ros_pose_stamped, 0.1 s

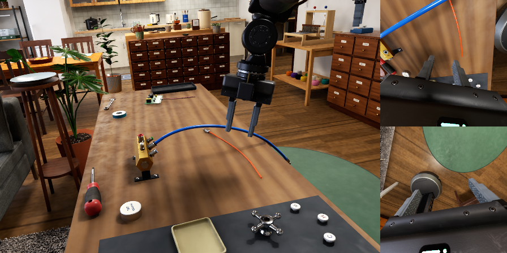R 434 -415 297, 0 0 -100, 0 -100 0, 110. L 601 261 111, 12 19 -97, -96 -22 -16, 42. Camera 356 834 379, 52 -77 -38, -84 -54 -6
right_pose: {position: {x: 0.4342, y: -0.4155, z: 0.2974}, orientation: {x: 1.000, y: 0.000, z: 0.000, w: 0.000}}
right_gripper: {position: 0.1100}
left_pose: {position: {x: 0.6009, y: 0.2614, z: 0.1111}, orientation: {x: -0.779, y: 0.616, z: 0.010, w: 0.112}}
left_gripper: {position: 0.0419}

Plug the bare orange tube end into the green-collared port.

right_pose: {position: {x: 0.4341, y: -0.4153, z: 0.2975}, orientation: {x: 1.000, y: 0.000, z: 0.000, w: 0.000}}
left_pose: {position: {x: 0.5885, y: 0.2563, z: 0.0986}, orientation: {x: -0.804, y: 0.577, z: 0.081, w: 0.117}}
